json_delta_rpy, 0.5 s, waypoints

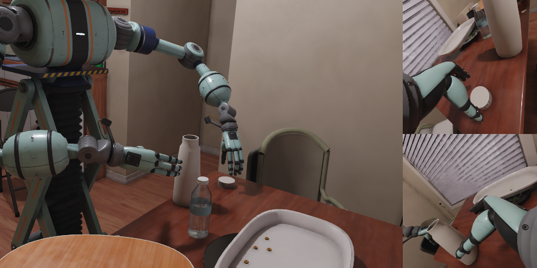R 458 8 934, 0 94 -34, 100 0 0, 96, tips 15 -12 123, 21 102 125, 4 107 126, -13 107 122. L 507 373 814, 1 0 -100, -72 69 -1, 95, tips 15 8 124, 21 -102 125, 4 -102 125, -13 -102 122. Camera 1022 -782 1306, -47 84 -28, 86 51 9

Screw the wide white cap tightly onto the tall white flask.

{"right": {"position": {"x": -0.5, "y": 38.9, "z": -22.6}, "thumb": {"thumb_x": 0.1, "thumb_y": 0.0, "thumb_z": 0.0}, "index": {"index_x": 0.1, "index_y": 3.4, "index_z": -1.3}, "middle": {"middle_x": 0.1, "middle_y": 0.3, "middle_z": -0.6}, "ring": {"ring_x": 0.1, "ring_y": -0.6, "ring_z": 0.0}}, "left": {"position": {"x": -1.7, "y": -1.8, "z": -38.8}, "grip": 0.80, "thumb": {"thumb_x": 0.1, "thumb_y": -11.4, "thumb_z": 0.2}, "index": {"index_x": 0.0, "index_y": 8.6, "index_z": 0.1}, "middle": {"middle_x": 0.0, "middle_y": 10.6, "middle_z": 0.0}, "ring": {"ring_x": 0.0, "ring_y": 9.9, "ring_z": 0.0}}}
